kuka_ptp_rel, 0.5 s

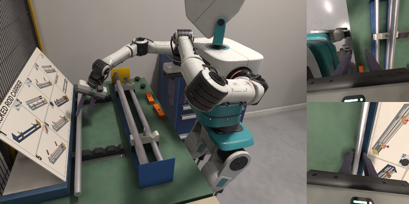R joints 92 17 -97 66 -106 67 -40, 680 -97 80, 44 2 -90, 90 5 44, 32. L joints 110 32 -74 129 119 -99 16, 265 94 221, 0 0 -100, 100 8 0, 48. Torso joints 353. Base. Camera 544 814 670, -20 -83 -51, -97 23 2

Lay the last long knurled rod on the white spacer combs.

R: PTP_REL {A1 -3.56, A2 -3.23, A3 -0.55, A4 -7.46, A5 -0.62, A6 -3.69, A7 -3.23}
